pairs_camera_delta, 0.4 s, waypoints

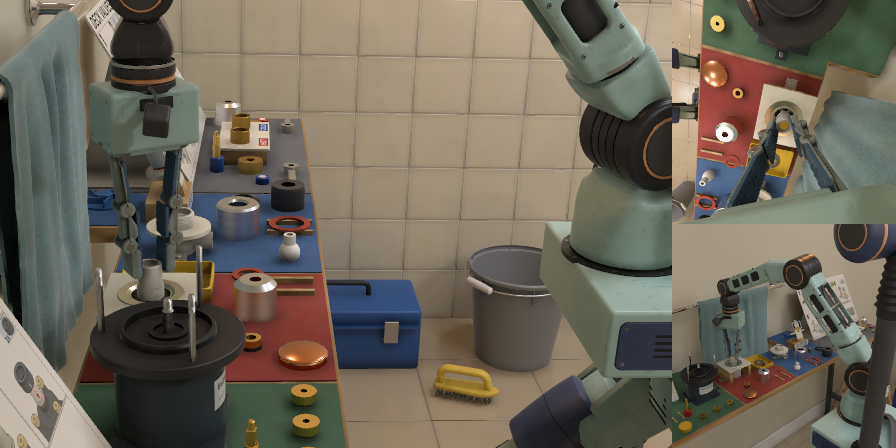R -197 31 1076, -3 93 36, -83 17 -52, 24. Base. Camera 521, 3 -93 -36

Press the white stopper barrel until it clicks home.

position x=-1 y=+16 z=+6 rotation rx=+0.0 ry=+0.9 rz=+0.4 grip=-24 | base forward=+0 left=+0 turn_left=+0.0
